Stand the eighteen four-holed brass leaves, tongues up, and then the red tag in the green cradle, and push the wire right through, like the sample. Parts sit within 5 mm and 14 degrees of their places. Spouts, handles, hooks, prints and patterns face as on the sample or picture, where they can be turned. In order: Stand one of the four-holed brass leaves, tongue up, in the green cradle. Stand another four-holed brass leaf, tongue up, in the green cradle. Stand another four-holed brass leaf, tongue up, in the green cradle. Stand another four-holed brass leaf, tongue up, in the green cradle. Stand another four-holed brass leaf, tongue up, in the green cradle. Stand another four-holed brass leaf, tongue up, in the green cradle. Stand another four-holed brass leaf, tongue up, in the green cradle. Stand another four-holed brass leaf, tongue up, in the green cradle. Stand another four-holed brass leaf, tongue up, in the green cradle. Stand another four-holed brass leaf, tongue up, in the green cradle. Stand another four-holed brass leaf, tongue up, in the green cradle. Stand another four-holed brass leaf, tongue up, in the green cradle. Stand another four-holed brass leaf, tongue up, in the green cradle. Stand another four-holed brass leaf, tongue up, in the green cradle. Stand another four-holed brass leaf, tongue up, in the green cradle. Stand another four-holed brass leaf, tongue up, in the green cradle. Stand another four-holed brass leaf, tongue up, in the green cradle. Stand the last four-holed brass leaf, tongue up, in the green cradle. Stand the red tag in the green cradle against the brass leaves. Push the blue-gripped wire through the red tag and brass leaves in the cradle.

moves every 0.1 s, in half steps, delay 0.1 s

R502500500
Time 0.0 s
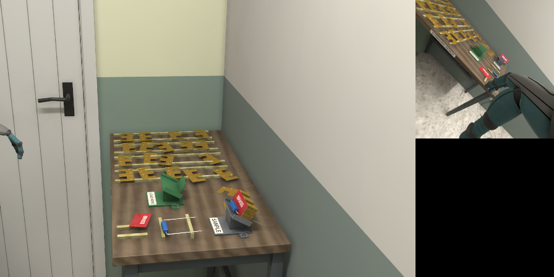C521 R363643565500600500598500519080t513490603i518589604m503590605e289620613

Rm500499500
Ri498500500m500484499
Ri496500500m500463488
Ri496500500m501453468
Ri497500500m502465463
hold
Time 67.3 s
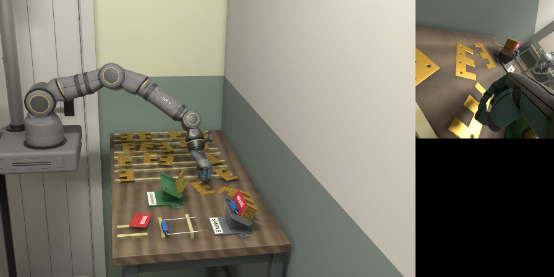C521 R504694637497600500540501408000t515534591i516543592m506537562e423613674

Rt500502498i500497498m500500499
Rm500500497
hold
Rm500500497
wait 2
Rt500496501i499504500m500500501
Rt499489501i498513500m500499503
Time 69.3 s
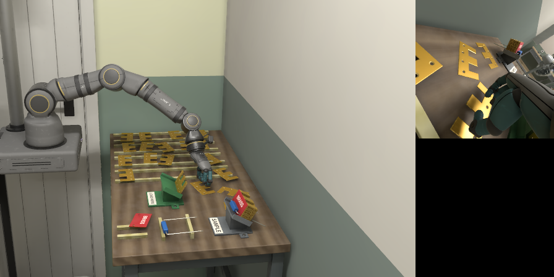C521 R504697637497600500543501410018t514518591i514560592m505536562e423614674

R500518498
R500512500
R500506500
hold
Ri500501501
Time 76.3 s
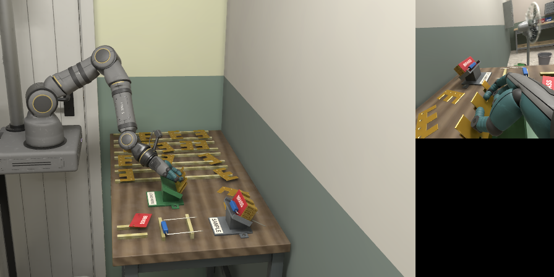C521 R486681616583554515517500402010t514523591i515554592m505538553e416601682

R496510499t500504498i501495497
Rt500501499i500498499
Rt500499500i500501500
Rt500498500
Rt500497500i500502500
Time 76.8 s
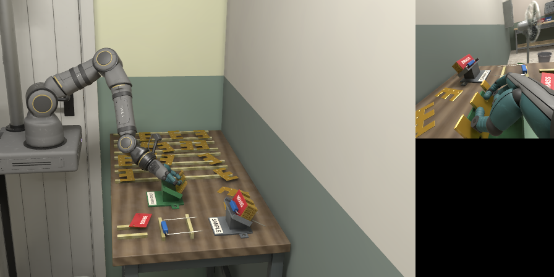C521 R486684616583554515517500401010t514523591i515554592m505538553e417603681

Rt499495500i499506500m500499503
Rt499497500m500500505
Rt500498500m500500505
Rm500500505
Rm500499504
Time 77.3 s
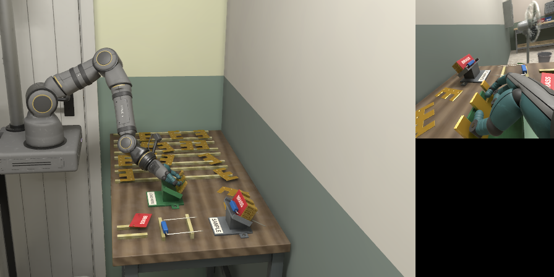C521 R486684616583554515517500401018t514518591i514560592m505537558e417603681

hold
Rm500500502
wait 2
R494494499
R488488498e495492507
R482480497
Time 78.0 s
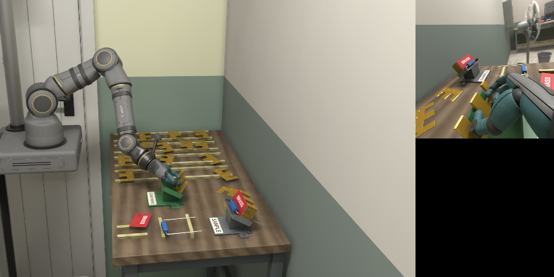C521 R485683616583554515517500401018t514518591i514560592m505537562e417602681

R478474498500498502500
R479472506497490508500
R481474517494480513500
R488478534488466522500
R493482552482452529500
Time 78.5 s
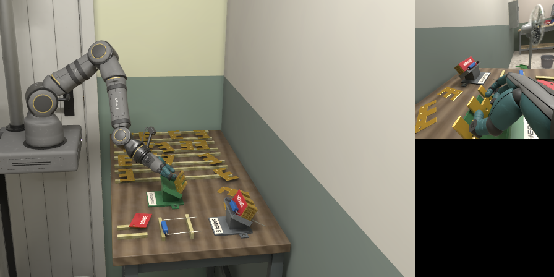C521 R481678618579559519524499403018t514518591i514560592m505537562e413596681

R494486568478436533500
R490488577474426532500e466460486
R483496582474418530500e474470489
R477506583473414526500e483482493
R471518582474412522500e495494495
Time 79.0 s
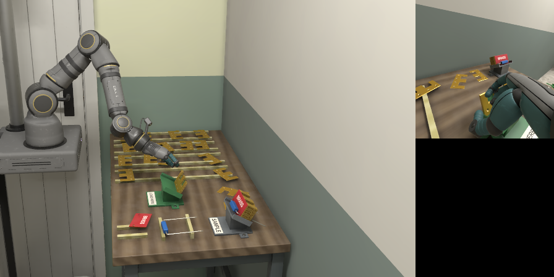C521 R477676634547579539570494429018t514518591i514560592m505537562e406587679

R465526581475410516500e504506499
R460528576476408510500e512512500
R454528571477408506500e514514501
R450524562477408502500e514514501
R447520555478408498500e514514503
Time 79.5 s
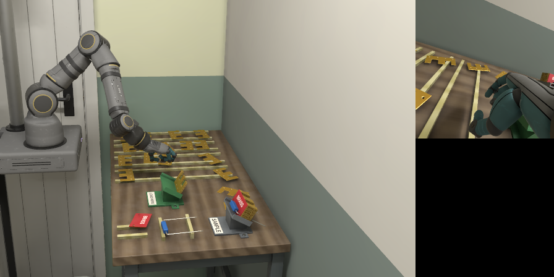C521 R467682651510591541599493491018t514518591i514560592m505537562e406587679

R445516547481408494500e512514500
R442512538481408490500e512512500
R440512530482408487500e510512500
R439510519483408485500
R439510509483408483500
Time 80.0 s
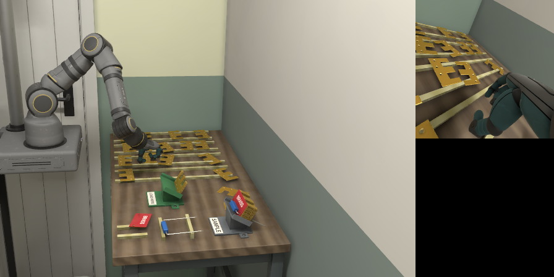C521 R454686660493597525581491558018t514518591i514560592m505537562e408590679

R441512501485408483500
R443518491485410483500
R444522484485410483500
R447526476485414481500
R451526471487418483500
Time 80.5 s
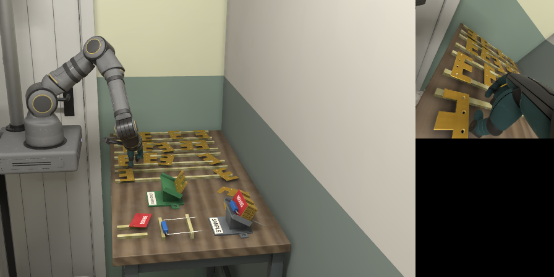C521 R441689658495600507523494597018t514518591i514560592m505537562e410592679

R461522470488430486500e513518505
R471516472492444490500
R483510481495464495500
R490506488496482497500
hold
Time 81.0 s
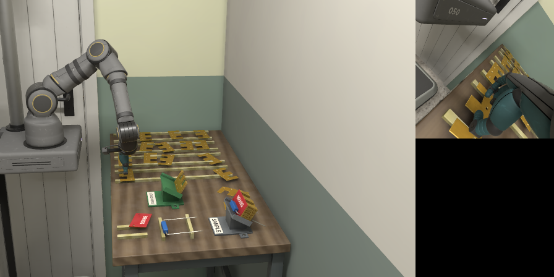C521 R434694653502600500478500598018t514518591i514560592m505537562e413595679

hold
R500500500500500500500
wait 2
R502502500
R502506500
R502512498
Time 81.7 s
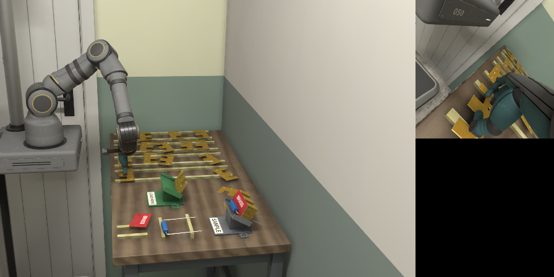C521 R433694652503600500477501597018t514518591i514560592m505537562e413595679

R500514498
R500514500
R502510500
R502506500
hold
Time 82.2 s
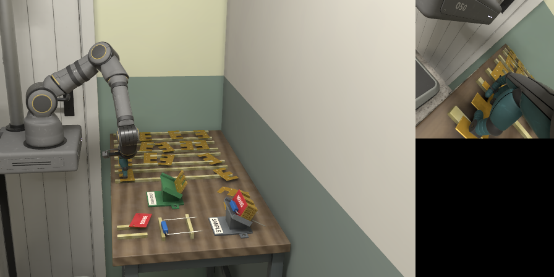C521 R433697652503600500477501597018t514518591i514560592m505537562e414597679

hold
Rt500503500i500497500
Rt501505500i501495500
Rt500505500i500495500
Ri501495500
Ri501495500
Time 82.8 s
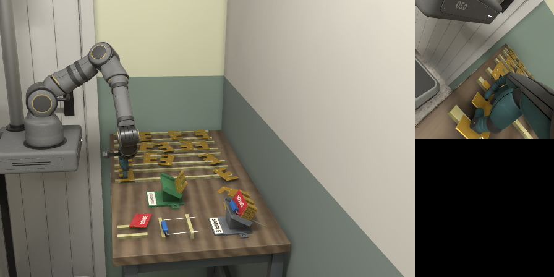C521 R433697652503600500477501597011t514522591i514556592m505537562e414597679

Rt500502500i501495500
Rt500499499i500499499
Rt500502498i500497498m500500499
Rt501505497i501495497m500500497
hold
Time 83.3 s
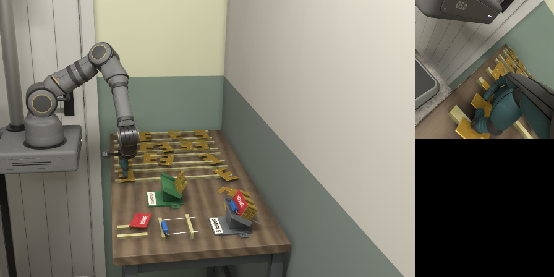C521 R433697652503600500477501597010t514522591i515553592m505537562e414597679

Rt501506497i501493497m500500497
R500496500m500500497
R500492500
R500484500m500500497
R500478498
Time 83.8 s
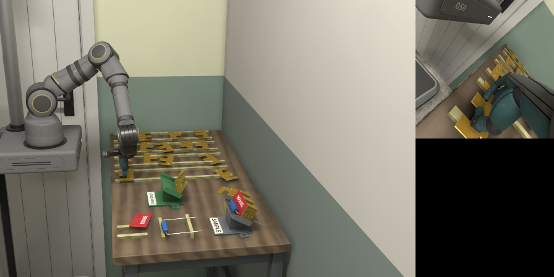C521 R433696652503600500477501597010t515523591i515554592m505537557e414597679

R500474498
R500474500t499506498m500500498
R500478500
R500484500
Rt500506497m500501499
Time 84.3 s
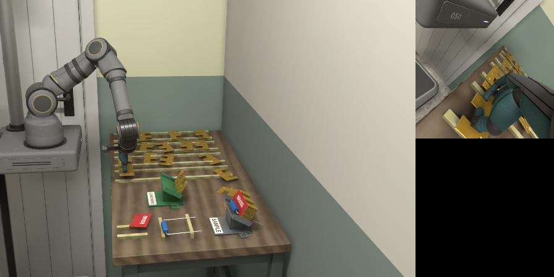C521 R433691652503600499477501597010t515523591i515554592m505537554e412594679

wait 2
R502498498
R503496496500504498500
R507494493501512494500
R512490490502524488500
R521484486505536483500
